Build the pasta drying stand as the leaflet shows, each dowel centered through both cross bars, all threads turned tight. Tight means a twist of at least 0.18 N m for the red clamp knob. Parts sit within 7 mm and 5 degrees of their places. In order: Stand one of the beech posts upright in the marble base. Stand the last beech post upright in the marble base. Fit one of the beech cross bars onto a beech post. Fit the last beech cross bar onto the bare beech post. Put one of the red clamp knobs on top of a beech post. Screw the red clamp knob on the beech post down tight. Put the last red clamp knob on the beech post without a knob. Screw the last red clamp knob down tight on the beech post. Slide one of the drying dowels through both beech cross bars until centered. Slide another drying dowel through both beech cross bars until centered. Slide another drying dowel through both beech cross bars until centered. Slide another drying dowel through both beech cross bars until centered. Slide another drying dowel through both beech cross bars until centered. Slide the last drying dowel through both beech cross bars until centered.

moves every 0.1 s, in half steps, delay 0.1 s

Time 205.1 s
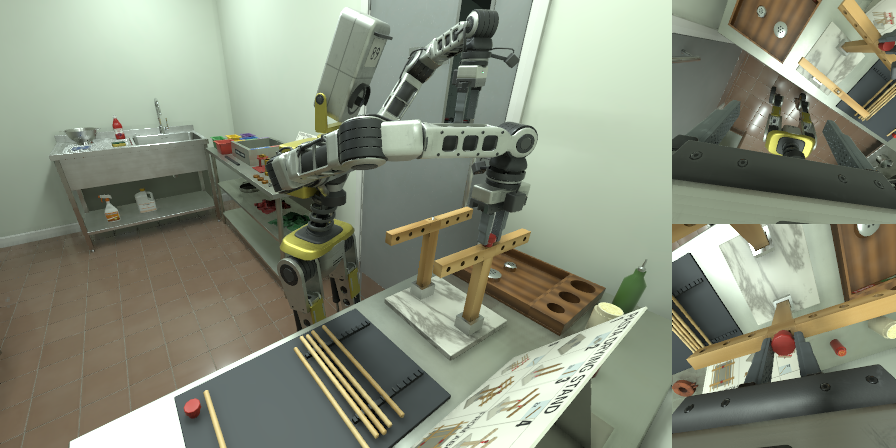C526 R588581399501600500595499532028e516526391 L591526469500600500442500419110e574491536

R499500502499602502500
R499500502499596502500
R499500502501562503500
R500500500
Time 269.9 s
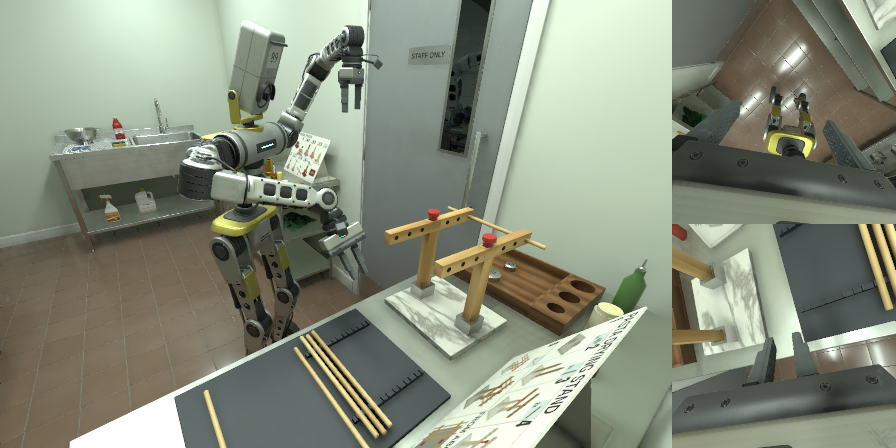C526 R517618415542586471417524449023e429550414 L517526533500600500460500408110e487491596

R400548440498494525500e444504488
R405546444499494523500
R414540449500494522500
R429534459500496519500
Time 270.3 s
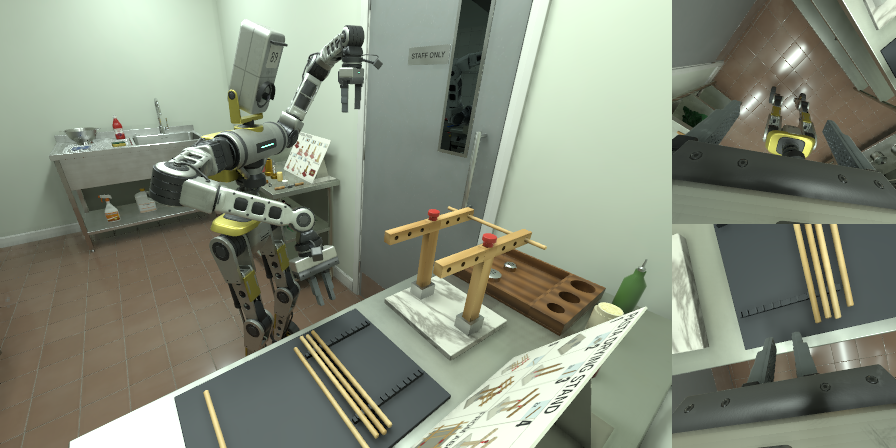C526 R495628403527592472417508445023e415552411 L517526533500600500460500408110e487491596

R452522471499498513500
R472512484499498509500
hold
R498502499
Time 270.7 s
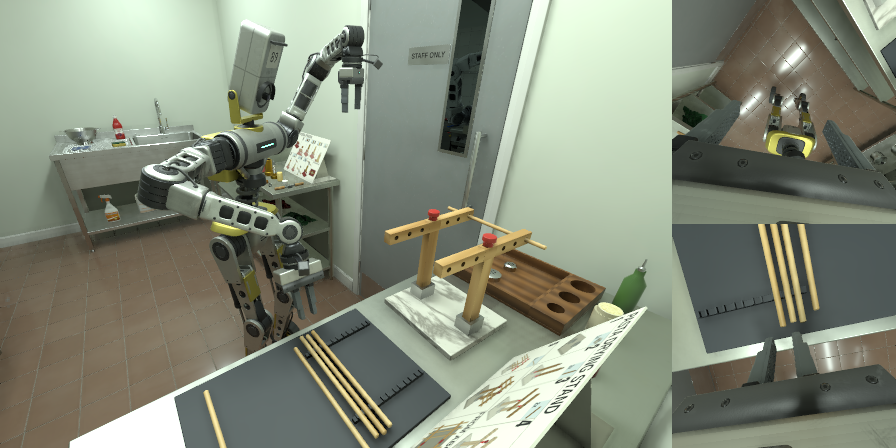C526 R486633397520594472418500443023e409553410 L517526533500600500460500408110e487491596

hold
hold
R501520498
R502542497
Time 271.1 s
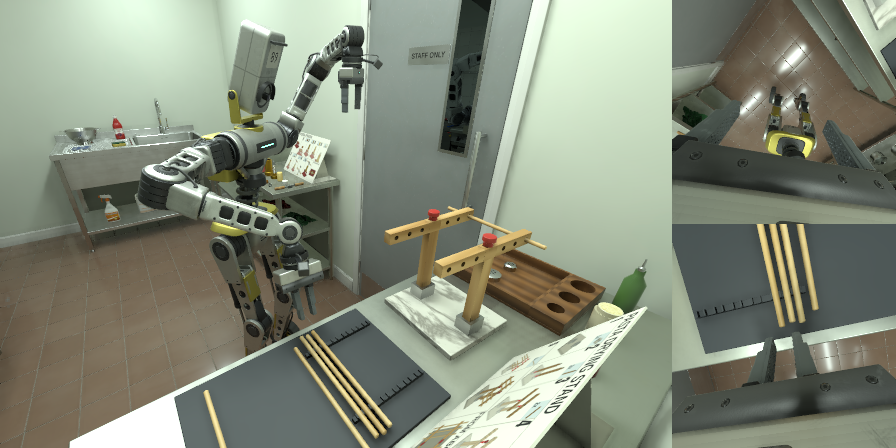C526 R486633397520594472418500443023e409553410 L517526533500600500460500408110e487491596

R504546498
R505538496
R508524491
R513512484
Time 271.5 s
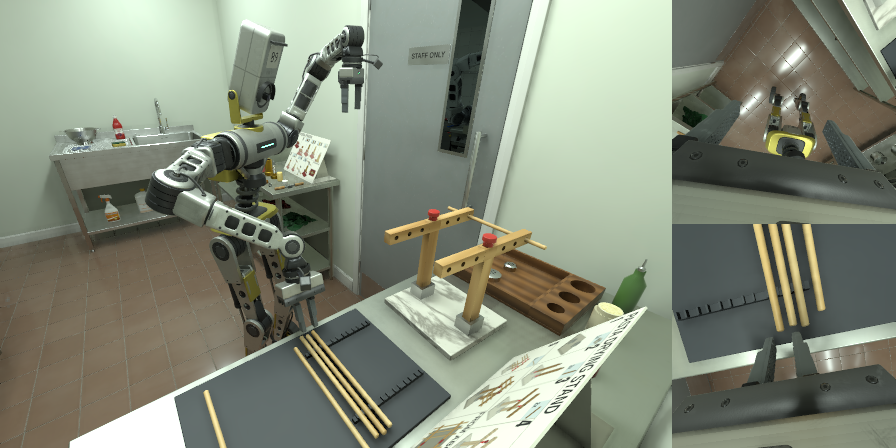C526 R487643396519594472418500443023e412556410 L517526533500600500460500408110e487491596

R513504480
R516500479
R515498481
R510494485498502499500
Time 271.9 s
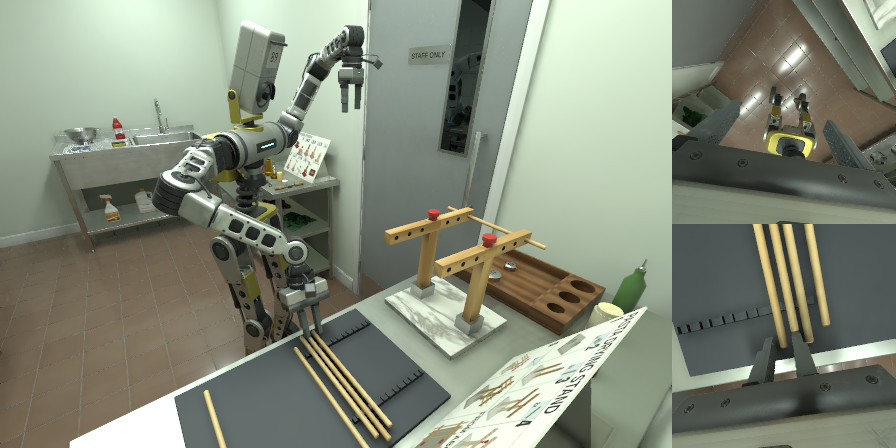C526 R490643392520594472418500443023e416557411 L517526533500600500460500408110e487491596

R503486495494500494500
R499478502486500489500
R499474502473500483500
R504472498465500477500
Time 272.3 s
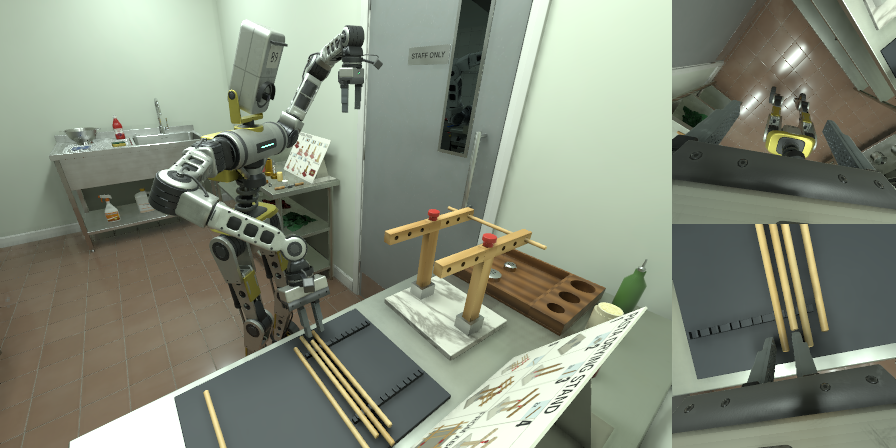C526 R491640391525590464417501444023e414557410 L517526533500600500460500408110e487491596

R504478498469500478500
R503484499479500484500e491500499
R503490499488500492500
hold
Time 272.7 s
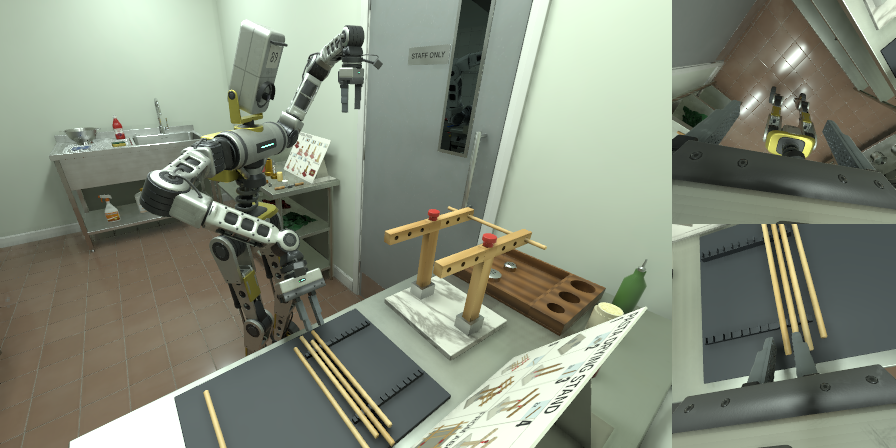C526 R491636391536578449418501443023e410557410 L517526533500600500460500408110e487491596

hold
hold
R498514499
R498526499
R498526499
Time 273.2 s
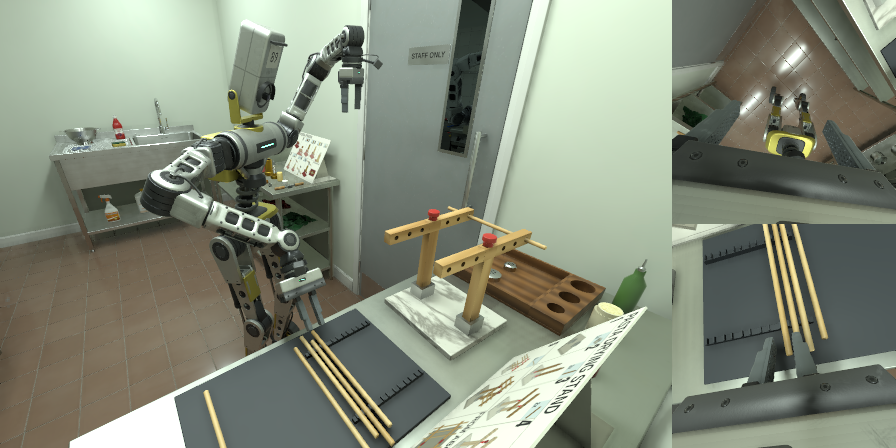C526 R491636391537576447418500443023e410557410 L517526534500600500460500408110e487491596

R498522499
R500520500
R500516500
R499510502
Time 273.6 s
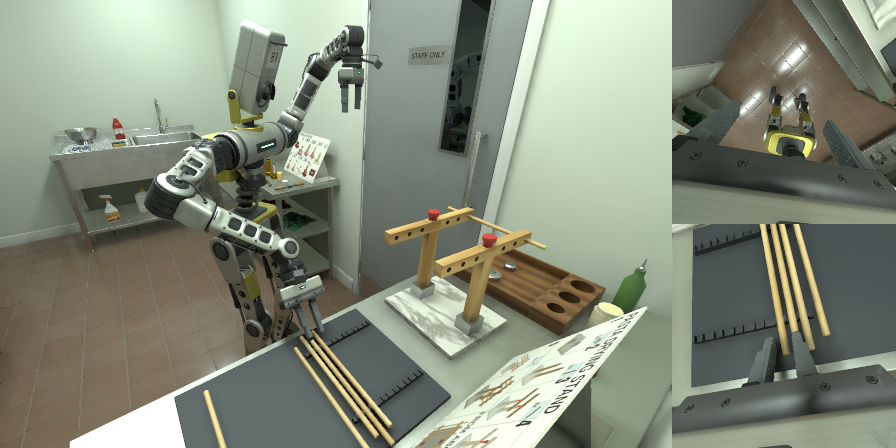C526 R491642390537577447418500443023e412559410 L517526533500600500460500408110e487491596

hold
R500500500
R500498500500500500477
hold
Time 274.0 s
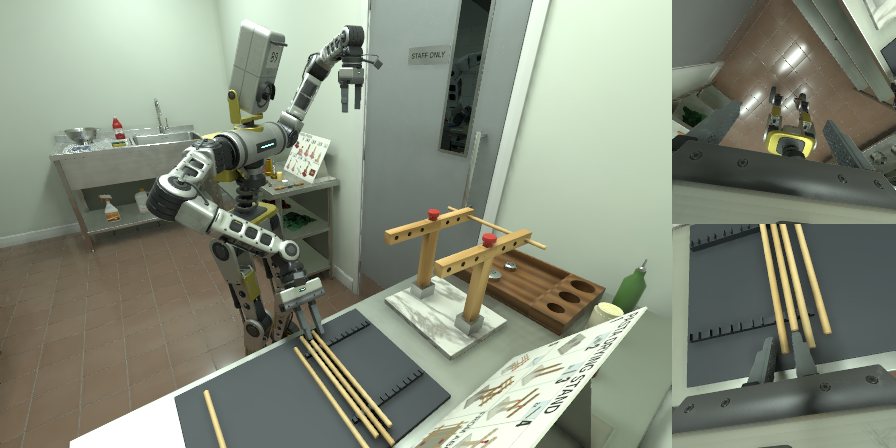C526 R491643391537577447418500443023e412560410 L517526533500600500460500408110e487491596

R500500500
hold
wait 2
R500476500
R501452503
